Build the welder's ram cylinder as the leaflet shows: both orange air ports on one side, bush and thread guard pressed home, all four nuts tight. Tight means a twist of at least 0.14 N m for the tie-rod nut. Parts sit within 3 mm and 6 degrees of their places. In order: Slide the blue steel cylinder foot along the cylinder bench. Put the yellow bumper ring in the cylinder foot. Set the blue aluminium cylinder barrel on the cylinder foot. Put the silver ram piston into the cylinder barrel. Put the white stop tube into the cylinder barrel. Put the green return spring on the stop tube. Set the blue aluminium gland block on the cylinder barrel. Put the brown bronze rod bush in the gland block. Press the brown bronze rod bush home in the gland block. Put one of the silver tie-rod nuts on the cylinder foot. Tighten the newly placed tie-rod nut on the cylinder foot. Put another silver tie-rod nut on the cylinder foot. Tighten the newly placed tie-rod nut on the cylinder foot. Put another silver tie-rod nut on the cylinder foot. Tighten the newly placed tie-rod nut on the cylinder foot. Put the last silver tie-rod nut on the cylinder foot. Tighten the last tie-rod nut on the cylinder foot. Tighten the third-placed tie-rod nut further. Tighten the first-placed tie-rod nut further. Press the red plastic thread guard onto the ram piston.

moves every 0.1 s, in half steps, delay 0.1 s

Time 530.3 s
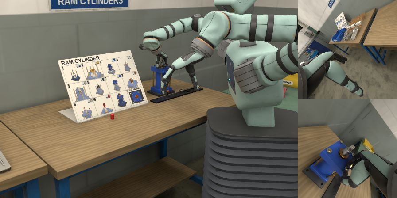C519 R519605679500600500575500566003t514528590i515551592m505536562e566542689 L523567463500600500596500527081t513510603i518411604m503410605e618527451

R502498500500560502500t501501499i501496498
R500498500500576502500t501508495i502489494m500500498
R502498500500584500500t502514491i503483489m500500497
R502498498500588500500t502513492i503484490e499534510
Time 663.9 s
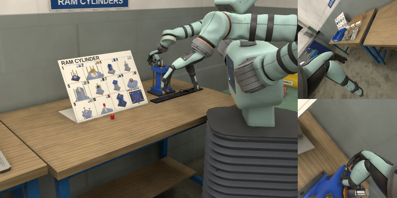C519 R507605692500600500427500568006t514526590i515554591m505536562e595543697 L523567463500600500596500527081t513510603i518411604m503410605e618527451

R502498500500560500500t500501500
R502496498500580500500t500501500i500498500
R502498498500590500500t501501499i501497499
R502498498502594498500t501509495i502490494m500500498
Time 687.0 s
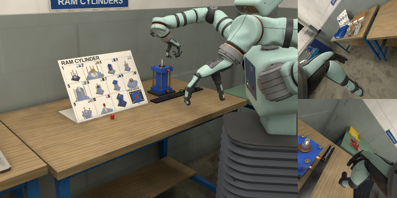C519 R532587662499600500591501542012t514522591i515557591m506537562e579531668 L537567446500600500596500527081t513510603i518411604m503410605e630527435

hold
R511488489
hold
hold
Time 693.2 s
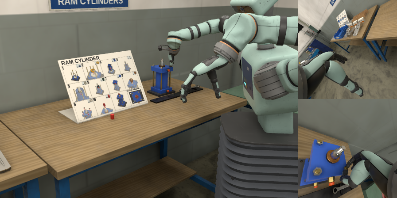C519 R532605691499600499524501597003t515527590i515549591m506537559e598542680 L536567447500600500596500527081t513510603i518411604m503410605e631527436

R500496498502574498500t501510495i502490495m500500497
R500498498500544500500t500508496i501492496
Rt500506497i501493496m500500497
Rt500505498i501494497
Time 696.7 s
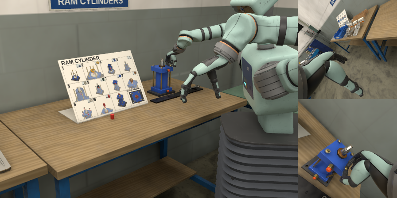C519 R532605691500600500442500582004t514527590i515551592m506536562e618548682 L536567447500600500596500527081t513510603i518411604m503410605e631527436

R502498498500580498500t500502500i500500499
R502498498500590500500t501504498i501493497
R502498498500594500500t502511494i503487493m500500497
R502496498500594498500t502514492i503484491
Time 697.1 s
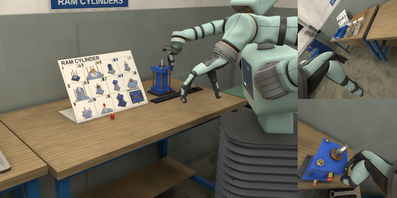C519 R532605691499600499500501600003t514528590i515550591m506536562e602543680 L536567447500600500596500527081t513510603i518411604m503410605e630527436

R502496498502594498500t502513493i503487492e419482478
R502498498502594500500m500500497
R500498498502588500500t501511494i502489494
R502498498500574500500t502509496i502491496m500500497
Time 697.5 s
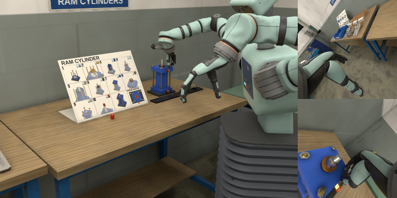C519 R532605690500600500565500576003t513527590i515549592m506537558e587541676 L536567447500600500596500527081t513510603i518411604m503410605e631527436

R502498500500544500500t503508496m500500497
Ri501492496
Rt504507497i500493497m500500498
Rt504506497i500494497m500501498
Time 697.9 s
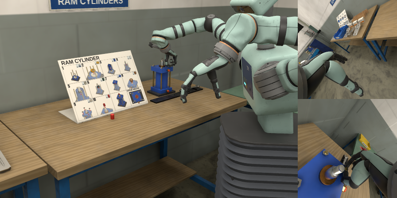C519 R532605690500600500583500556003t512527590i517549592m506537555e583541675 L536567447500600500596500527081t513510603i518411604m503410605e631527436

Rt503504498i500496498
Rt501502499i501499499m500500501
R500498500500494500500t499500500i501500500
R500498502500464500500t499499500i500501500
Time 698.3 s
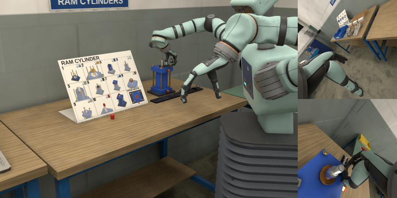C519 R532605690500600500583500556004t513527590i516550592m506537554e584541675 L536567447500600500596500527081t513510603i518411604m503410605e631527436

R502498502500432500500t499497500i500502500
R504498499500420500500t500497500i500503500
R504496499500424500500t500495500i500506500m500500501
R502496500500452500500t501497500i499507500m500499504
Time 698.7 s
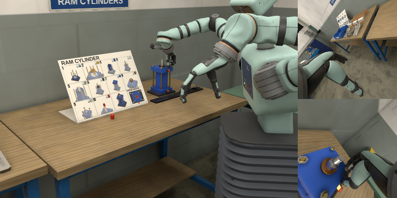C519 R532605690500600500546500589008t512524590i516552592m506537555e594541678 L536567447500600500596500527081t513510603i518411604m503410605e631527436

Rt502499500i499504500m500500505
Ri498501500m500500505
Ri499499500m499500504
R502496500500494500500t501502500i499498500
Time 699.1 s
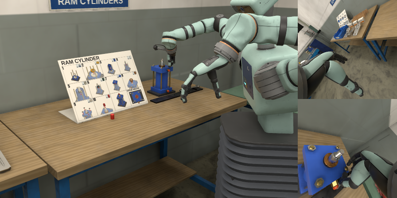C519 R532605690500600500533500594012t514522590i515557592m506536560e595541679 L536567447500600500596500527081t513510603i518411604m503410605e631527436

R502496500500464500500t501503500i500497499
R502496500498432500500t501506498i501494497m500500498
R502498500498410500500t501509496i502490495
R500498500500400502500i502489495m500500497
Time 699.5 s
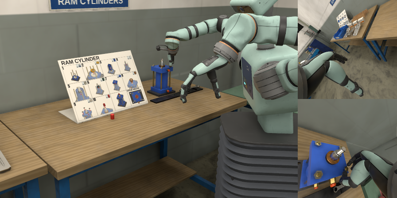C519 R532605691501600500498500600008t515526590i514558592m505536561e607544681 L536567448500600500596500526081t513510603i518411604m503410605e631527436

R496498497500404502500m500500497
R491496495500418500500t501505498
R491494493500450500500t500494503i500500501m500500504e534516500
Rm500500502e512512500
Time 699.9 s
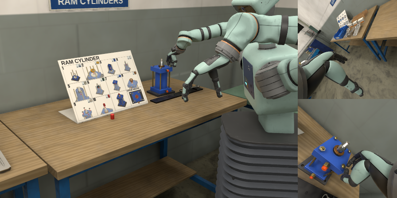C519 R533606692500600500438500578000t515532587i515551590m505536558e620548682 L536567448500600499596500527081t513510603i518411604m503410605e630527435

Ri499505502m500500502
R498498498500500500500m500500502
Rm500500502
Ri500501500
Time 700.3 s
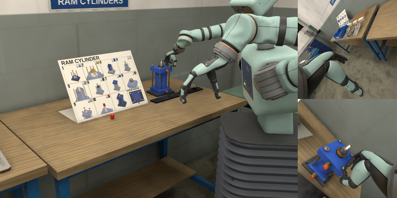C519 R531605690500600500435500576008t515524591i515555592m505536561e620549682 L535567447500600500596500527081t513510603i518411604m503410605e630527436

Rm500501501
hold
R502498500
R502500500
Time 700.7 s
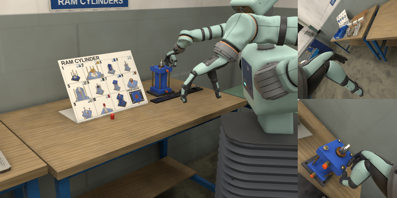C519 R531605691500600500435500576009t515524591i515555591m505536562e621549682 L536567447500600500596500527081t513510603i518411604m503410605e630527436

hold
hold
Rt500503500i500498501
Rt500505500i500496501
R504498499500502500500
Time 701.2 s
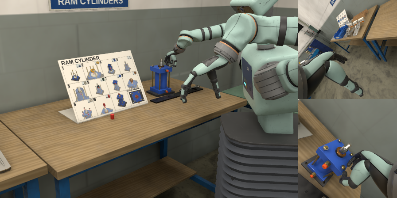C519 R531605691500600500435500576007t515526591i515554591m505537562e621549682 L536567447500600500596500527081t513510603i518411604m503410605e630527436

Ri500495500
R502500500i501495500
R502500500500504500500t500501500i501495500
R502500500500512500500t500501500i501495501
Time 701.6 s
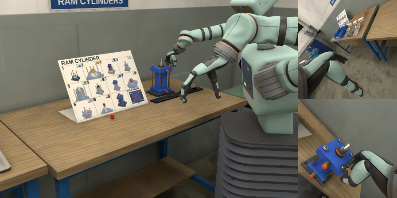C519 R532605691500600500436500577001t515529591i516548591m505537562e620549682 L536567447500600500596500527081t513510603i518411604m503410605e630527436

R502500500500522500500t500503500i500496500
R502500500500528500500t500499500i500496500
R502500500500532500500t501507496i501494496m500500499
R500500500500534500500t502514492i502488492m500500497
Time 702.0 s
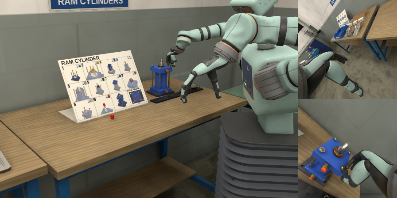C519 R532605691500600500453500588000t514530590i516543591m505537562e616547682 L536567447500600500596500527081t513510603i518411604m503410605e630527436

R500500500500534500500t504520487i504484487
R500496500500532500500t504518489i503486489m500500497
R500496498500532498500t504518489i503486489m500500497
R500498498500530498500i503485488
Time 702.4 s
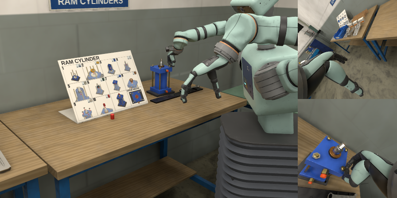C519 R532605691500600499476501597000t513533589i517541590m505537559e610545682 L536567447500600500596500527081t513510603i518411604m503410605e630527436

R498498498502526500500t505518489m500500497
R498498498502516500500t505519488i504484487
Rm500500497
hold
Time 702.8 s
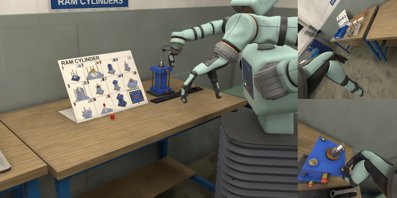C519 R532605691500600500488500599000t513534589i516541591m505537556e607544681 L536567447500600500596500527081t513510603i518411604m503410605e630527436

Rm500500498
hold
R498496500t504512492i502490492m500500501
Rt503500499i500503498m500500504
R498496500t502491501i498512501m500498506
Rt502489502i498513501m500500507
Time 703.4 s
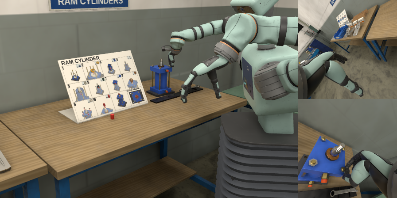C519 R532605691500600500488500599000t513534589i516543590m505537556e607544681 L536567447500600500596500527081t513510603i518411604m503410605e630527436

Rt502489502
Rt503490502
Rt504492501
Rt504493502
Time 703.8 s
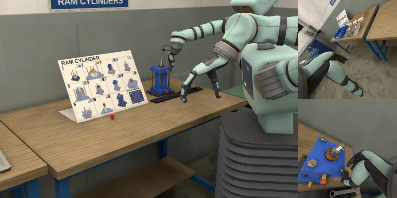C519 R532605691500600500488500599008t512525590i515555591m505537562e607544681 L536567447500600500596500527081t513510603i518411604m503410605e630527436

Rt504496501
Rt505498500
R497496496t504500499
R494496489t503502499
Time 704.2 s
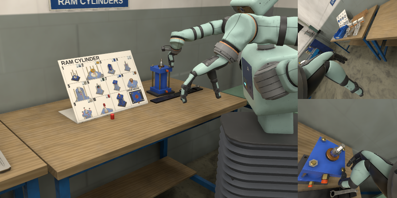C519 R532605691500600500488500599014t515519591i515555591m505537562e607544681 L536567447500600500596500527081t513510603i518411604m503410605e630527436

R491496481500494500500t501503499
R494498487500468500500t499503500
R499498496498440500500t498503501
R504498499498428500500t498502501
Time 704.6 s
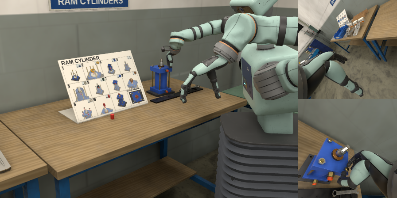C519 R530605688501600500471500596011t517522590i515555591m505537562e610545682 L535567447500600500596500527081t513510603i518411604m503410605e631527436

R504498499500430502500
R502498500500456502500t499501500
hold
hold
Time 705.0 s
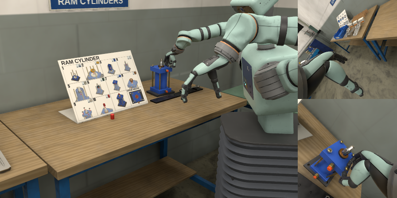C519 R530605688500600500436500577009t515524591i515555591m505537562e618547682 L536567447500600500596500527081t513510603i518411604m503410605e630527436

hold
Rt499500500i500498501
Ri501496501
hold
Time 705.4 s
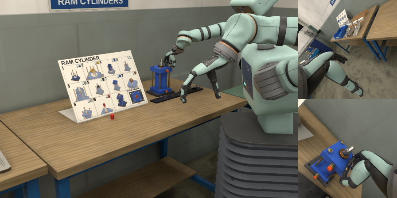C519 R530605688500600500436500577009t514524591i515554591m505537562e618547682 L536567447500600500596500527081t513510603i518411604m503410605e630527436

R502500500500502500500i500495500
Ri500499500
R502500500500504500500t501508497i501493497m500500499
R504500497500512500500t502515492i503487492m500500497
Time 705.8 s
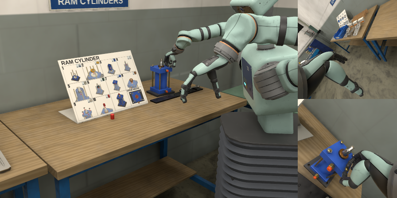C519 R530605688500600500437500578007t514524591i515550591m505537562e618547682 L536567447500600500596500527081t513510603i518411604m503410605e630527436

R504500497500522500500t503520489i504483488
R504500497500528500500t503517491m500500497
R504498497500532500500t503518490i504482488m500500497
R504500497500534500500
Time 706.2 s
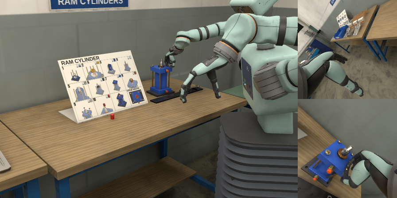C519 R530605688500600500451500587002t513528590i515550591m505537559e613546682 L535567447500600500596500527081t513510603i518411604m503410605e631527436

R506500497500534500500m500500497
R506500497500534500500
R506500499500534498500
R506500499500530498500m500500498
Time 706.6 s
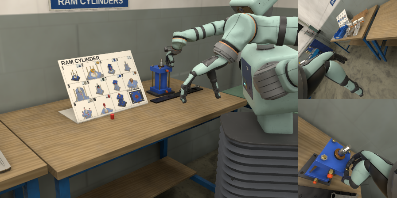C519 R530605688500600500475500597002t512528590i516550591m505537556e607545681 L535567447500600500596500527081t513510603i518411604m503410605e631527436

R506500497500526500500
R506500497500518500500
Rt507517489m500501499
hold
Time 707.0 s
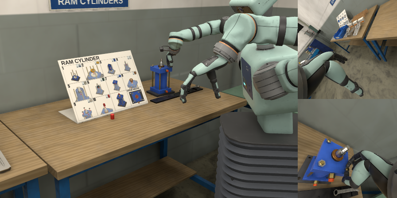C519 R530605688500600500489500599002t510528590i516550591m505537554e604544681 L535567447500600500596500527081t513510603i518411604m503410605e631527436

hold
R508498499t504509496i501490495
R506496499500500500500t500500501i500499500m500499500
Rt500499500i500501500
Rt500498500i500502500
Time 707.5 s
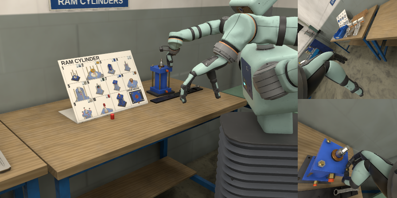C519 R530605688500600500489500599003t510528590i516550592m505537553e604544681 L535567447500600500596500527081t513510603i518411604m503410605e631527436

Rt500498500i500503500
R502496498t500497500i500503500
Ri500503500
Rt501498500m500500502
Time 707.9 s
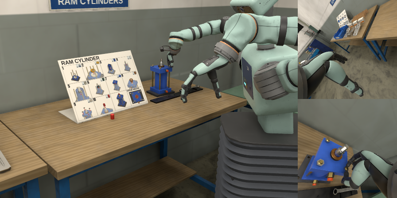C519 R530605688500600500490500599007t510525590i516553592m505537553e604544681 L536567447500600500596500527081t513510603i518411604m503410605e631527436

Rt502499500i499501500m500500505
Rt503499500m500499506
Rm500500505
R502498500t502500500m500500504
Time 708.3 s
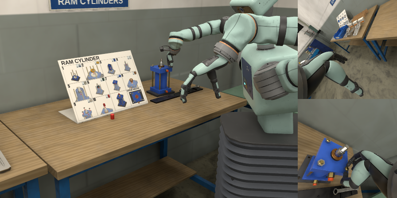C519 R530605688500600500489500599009t513524590i515555592m505536558e604544681 L536567447500600500596500527081t513510603i518411604m503410605e631527436

R502498500500488500500m500501503
R502498500500468500500
R502498502500454500500
R502500502498448502500
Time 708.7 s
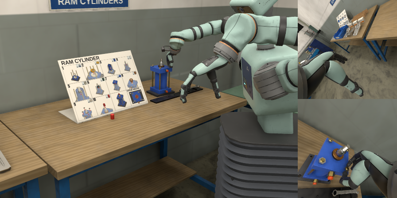C519 R530605688501600500474500596009t514524590i515555592m505537562e609545682 L535567447500600500596500527081t513510603i518411604m503410605e631527436

R502500500498460502500
R502498500500482500500
Ri499501500
hold
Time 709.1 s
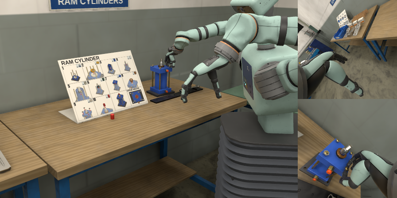C519 R530605688500600500452500588009t514524590i515554591m505537562e614546682 L536567447500600500596500527081t513510603i518411604m503410605e630527436

hold
Rt500505501i500496501
hold
Rt500504500
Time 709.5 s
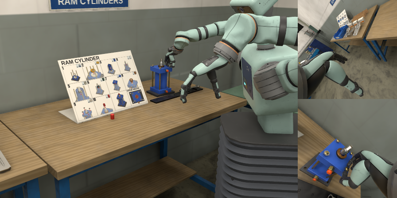C519 R530605688500600500452500588006t514526591i515553591m505537562e614546682 L536567447500600500596500527081t513510603i518411604m503410605e631527436

R502498500500502500500t501498499i501495500
Ri500499500
R502500500500504500500t501505497i501493497m500500499
R502500498500512500500t501514493i502487492m500500497
